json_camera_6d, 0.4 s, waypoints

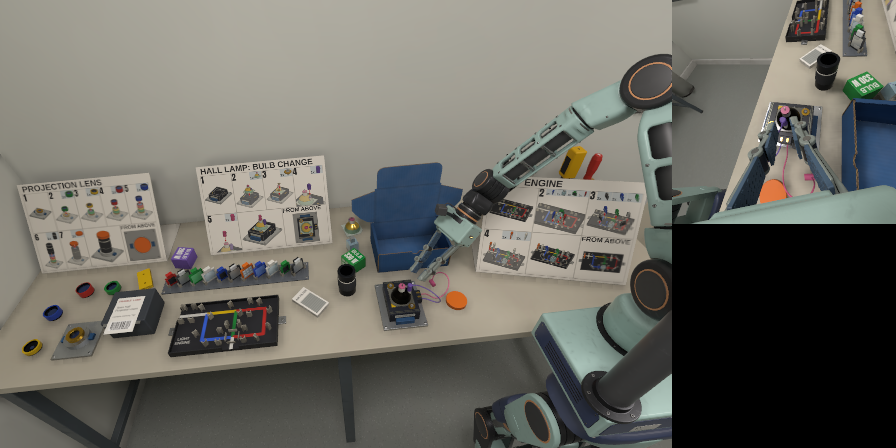R 232 125 974, -55 79 28, -47 -57 67, 23. Base. Camera 896, -5 -73 -68
{"arm": {"position": [0.232, 0.125, 0.974], "rotation": [-0.685, -0.239, -0.688, -0.474, -0.571, 0.670], "gripper": 0.023}, "base": [0.000, 0.000, 0.000]}

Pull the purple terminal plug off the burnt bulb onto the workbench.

{"arm": {"position": [0.228, 0.139, 0.980], "rotation": [-0.678, -0.235, -0.697, -0.482, -0.574, 0.662], "gripper": 0.023}, "base": [0.000, 0.000, 0.000]}
